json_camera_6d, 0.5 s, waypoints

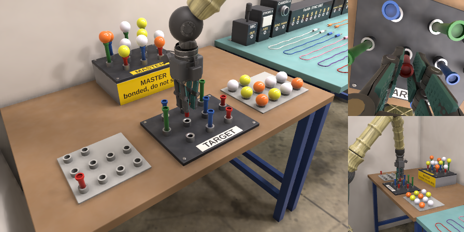R 38 -41 813, 3 83 56, 83 -34 45, 17. Camera 514, -4 -83 -56
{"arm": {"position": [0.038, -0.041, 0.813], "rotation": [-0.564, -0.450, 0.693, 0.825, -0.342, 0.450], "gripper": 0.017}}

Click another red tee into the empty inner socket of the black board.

{"arm": {"position": [0.039, -0.017, 0.828], "rotation": [-0.566, -0.441, 0.696, 0.823, -0.344, 0.452], "gripper": 0.000}}
